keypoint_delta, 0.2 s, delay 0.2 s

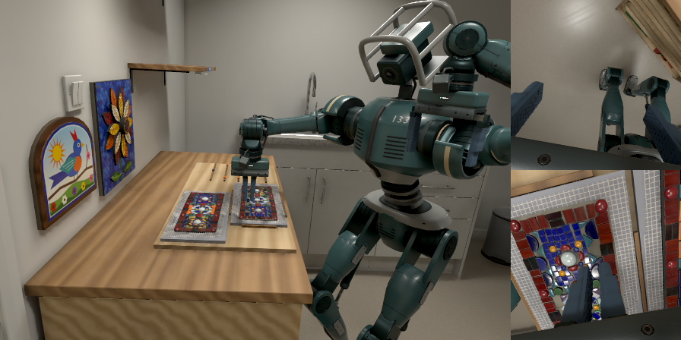R -1 381 965, 0 100 1, -100 0 -3, 9. L 372 142 646, 0 100 0, -55 0 84, 110. Base. Camera 449, 2 29 96, 100 -5 0

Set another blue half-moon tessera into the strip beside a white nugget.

R498502488489499499507499499 L500500500
